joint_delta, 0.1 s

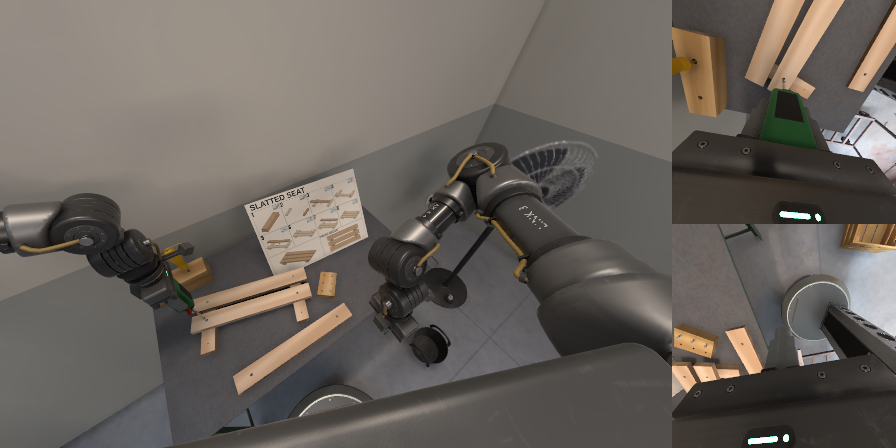R joints 84 18 -123 137 -69 -29 91, 298 -179 139, 0 0 -100, -91 -41 0, 0. L joints 99 50 -120 117 -67 -5 91, 439 345 206, 0 0 -100, -90 -43 0, 42. Torso joints 895. Base. Camera 128 -13 769, 66 -12 -75, -17 -98 0

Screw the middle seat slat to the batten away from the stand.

R503500501504499502503500 L500492483493517497498490 T498
